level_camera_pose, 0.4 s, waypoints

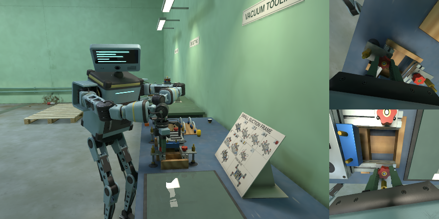R -15 432 1054, 0 100 -1, 33 -1 -94, 29. L -42 432 1403, 0 100 0, 93 0 35, 28. Base. Camera 529, 0 20 98, 100 1 0
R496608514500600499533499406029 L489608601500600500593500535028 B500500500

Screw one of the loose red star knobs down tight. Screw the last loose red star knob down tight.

R496608514500600499530499405046 L489608601500600500594500535046
